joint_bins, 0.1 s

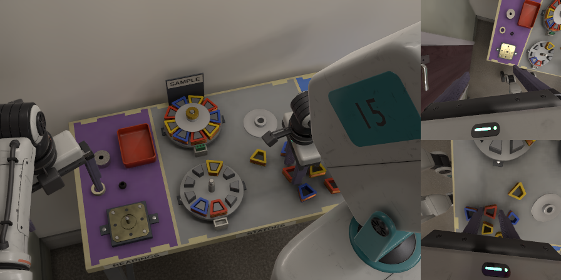R joints 80 45 -98 117 -103 80 5, 380 -166 27, 0 0 -100, 93 -37 0, 46. L joints 126 53 -113 87 111 -98 31, 480 340 284, 0 0 -100, 0 -100 0, 128. Torso joints 379. Camera -10 344 1140, 44 -30 -85, -57 -82 -1

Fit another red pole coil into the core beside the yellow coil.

127 128 128 127 127 128 128 54 128 128 128 128 128 128 128 255 128
